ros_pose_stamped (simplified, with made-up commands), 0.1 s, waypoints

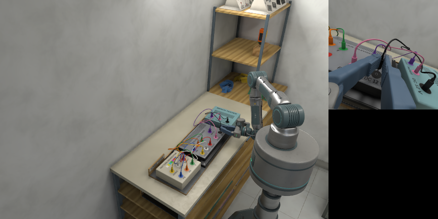R 392 -287 105, 98 -15 -8, -15 -99 2, 8. Base. Camera 282 1364 1325, 26 -79 -55, -95 -30 -2
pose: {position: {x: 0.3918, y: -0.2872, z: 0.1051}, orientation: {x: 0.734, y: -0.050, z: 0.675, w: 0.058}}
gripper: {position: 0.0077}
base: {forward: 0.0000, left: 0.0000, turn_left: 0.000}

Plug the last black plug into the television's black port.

pose: {position: {x: 0.3921, y: -0.2874, z: 0.1060}, orientation: {x: 0.734, y: -0.051, z: 0.674, w: 0.057}}
gripper: {position: 0.0065}
base: {forward: 0.0000, left: -0.0002, turn_left: 0.000}
